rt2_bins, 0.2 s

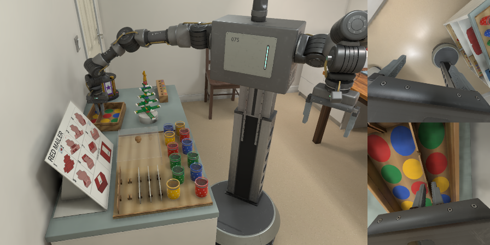R 304 -785 40, -1 -1 -100, 56 -83 0, 16. L 408 351 359, 0 0 -100, -19 -98 0, 110. Base. Camera 1228 342 801, -73 -44 -52, -51 86 -1

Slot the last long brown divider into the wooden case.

0 128 128 131 128 128 128 219 128 128 128 128 128 128 0 128 128 128
